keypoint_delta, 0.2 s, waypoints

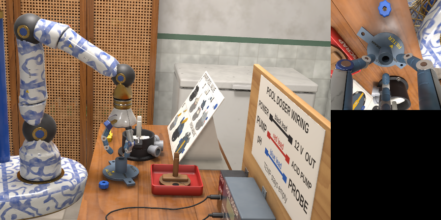R -113 577 1379, 0 100 1, -59 -1 81, 51, tips 0 -34 147, 29 17 147, -29 17 147. Camera 1507, 2 30 95, 100 -6 0

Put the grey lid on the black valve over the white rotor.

R500535500503500496497500504t500499500i500500500m499500500
